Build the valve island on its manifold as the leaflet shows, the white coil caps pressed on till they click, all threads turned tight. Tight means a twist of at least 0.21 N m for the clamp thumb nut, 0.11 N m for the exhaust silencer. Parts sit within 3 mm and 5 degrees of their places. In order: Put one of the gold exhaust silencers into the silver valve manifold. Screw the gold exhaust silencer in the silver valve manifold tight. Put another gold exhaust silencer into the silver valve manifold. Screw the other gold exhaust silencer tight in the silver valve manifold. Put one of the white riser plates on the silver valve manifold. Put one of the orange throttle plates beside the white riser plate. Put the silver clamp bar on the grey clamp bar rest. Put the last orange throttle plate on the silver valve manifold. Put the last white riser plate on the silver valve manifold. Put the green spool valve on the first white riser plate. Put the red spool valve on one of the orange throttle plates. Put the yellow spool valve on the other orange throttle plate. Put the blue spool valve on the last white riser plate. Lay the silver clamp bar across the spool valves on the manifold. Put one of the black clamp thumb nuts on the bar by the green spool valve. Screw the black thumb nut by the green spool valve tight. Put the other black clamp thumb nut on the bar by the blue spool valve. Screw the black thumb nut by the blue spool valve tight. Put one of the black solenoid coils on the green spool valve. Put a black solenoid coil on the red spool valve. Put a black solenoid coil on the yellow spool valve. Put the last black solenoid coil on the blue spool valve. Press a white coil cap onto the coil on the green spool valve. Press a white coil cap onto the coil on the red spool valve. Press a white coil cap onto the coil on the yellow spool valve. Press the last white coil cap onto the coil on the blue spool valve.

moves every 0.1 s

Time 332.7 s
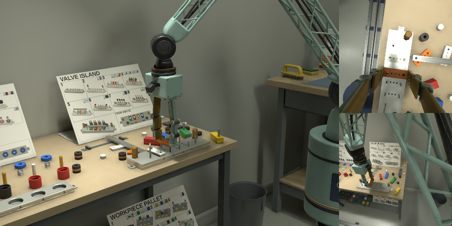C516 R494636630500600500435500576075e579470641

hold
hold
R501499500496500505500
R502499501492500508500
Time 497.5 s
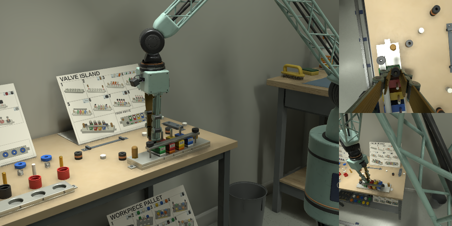C516 R483630627499600500456500590032e576473639

hold
hold
hold
R499497500
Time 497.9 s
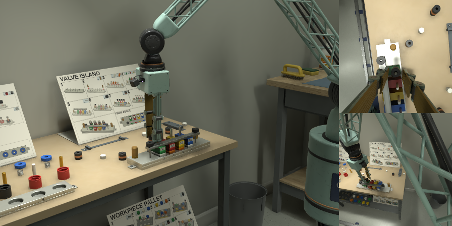C516 R483631627499600500457500590045e576473639

R499490500
R493482500
R479477500
R463483500
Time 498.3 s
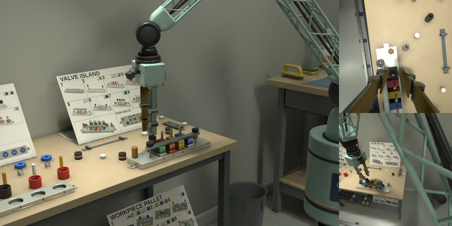C516 R477623627499600500456499590045e577472640

R450498500
R443512500
R440517501500500500500
R441516501
